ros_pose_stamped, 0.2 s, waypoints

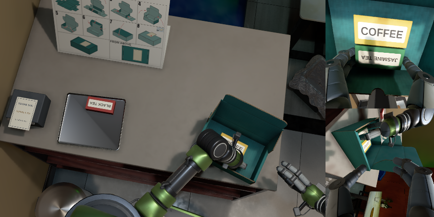R 421 -180 141, 44 86 -25, 5 25 97, 60, tips 0 -39 145, 12 38 146, -12 38 147. L 425 -6 28, 14 -2 -99, -15 -99 0, 101, tips 0 58 146, 12 -59 147, -12 -59 147. Base. Camera 134 137 1365, 28 9 -96, 33 -94 0
right_pose: {position: {x: 0.4212, y: -0.1796, z: 0.1406}, orientation: {x: 0.158, y: 0.774, z: 0.591, w: 0.164}}
right_gripper: {position: 0.0598}
right_thumb: {thumb_x: 0.0000, thumb_y: -0.0392, thumb_z: 0.1453}
right_index: {index_x: 0.0115, index_y: 0.0375, index_z: 0.1463}
right_middle: {middle_x: -0.0115, middle_y: 0.0379, middle_z: 0.1467}
left_pose: {position: {x: 0.4250, y: -0.0063, z: 0.0279}, orientation: {x: 0.995, y: -0.073, z: 0.071, w: 0.004}}
left_gripper: {position: 0.1008}
left_thumb: {thumb_x: 0.0000, thumb_y: 0.0585, thumb_z: 0.1457}
left_index: {index_x: 0.0115, index_y: -0.0595, index_z: 0.1471}
left_middle: {middle_x: -0.0115, middle_y: -0.0594, middle_z: 0.1470}
base: {forward: 0.0000, left: 0.0000, turn_left: 0.000}

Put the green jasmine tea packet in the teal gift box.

right_pose: {position: {x: 0.4213, y: -0.1796, z: 0.1405}, orientation: {x: 0.159, y: 0.773, z: 0.591, w: 0.164}}
right_gripper: {position: 0.0602}
right_thumb: {thumb_x: 0.0000, thumb_y: -0.0397, thumb_z: 0.1450}
right_index: {index_x: 0.0115, index_y: 0.0379, index_z: 0.1463}
right_middle: {middle_x: -0.0115, middle_y: 0.0383, middle_z: 0.1467}
left_pose: {position: {x: 0.4251, y: -0.0068, z: 0.0283}, orientation: {x: 0.995, y: -0.073, z: 0.071, w: 0.004}}
left_gripper: {position: 0.1044}
left_thumb: {thumb_x: 0.0000, thumb_y: 0.0610, thumb_z: 0.1458}
left_index: {index_x: 0.0115, index_y: -0.0620, index_z: 0.1471}
left_middle: {middle_x: -0.0115, middle_y: -0.0620, middle_z: 0.1470}
